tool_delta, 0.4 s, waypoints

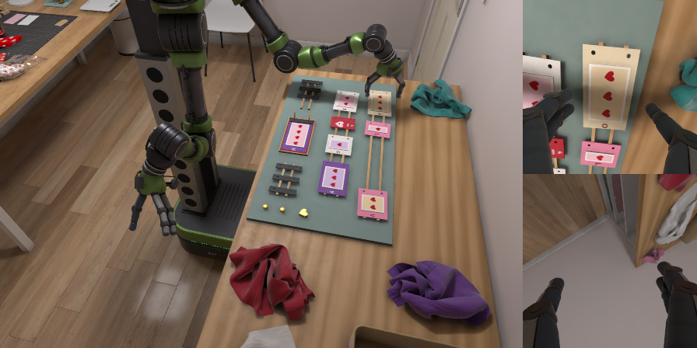R -322 825 565, -3 65 -76, 83 -41 -39, 126, tips 0 -75 146, 12 74 147, -12 74 147. L 440 916 1235, 0 100 0, 98 0 -21, 100, tips 0 60 145, 12 -58 146, -12 -58 146. Base. Camera 985, -3 74 67, 100 4 0

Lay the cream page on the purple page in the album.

R500500500 L500497541499501499501t500500500i500500500m500500500
